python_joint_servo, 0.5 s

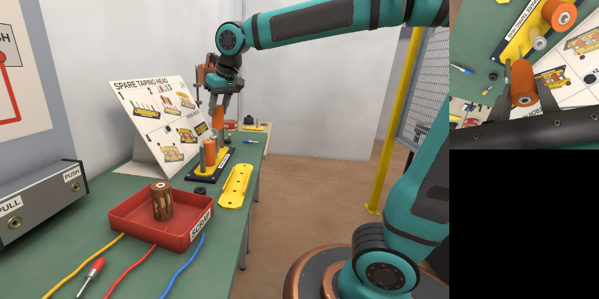R joints 16 -14 113 -9 63 26, 555 -170 163, 28 -22 -94, 63 78 0, 39. Camera 377 552 303, 19 -92 -35, -98 -21 0
arm.servo_j([0.273, -0.248, 1.964, -0.154, 1.093, 0.455])
arm.gripper.move(0.039)

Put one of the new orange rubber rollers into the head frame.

arm.servo_j([0.272, -0.245, 2.004, -0.158, 1.050, 0.463])
arm.gripper.move(0.000)
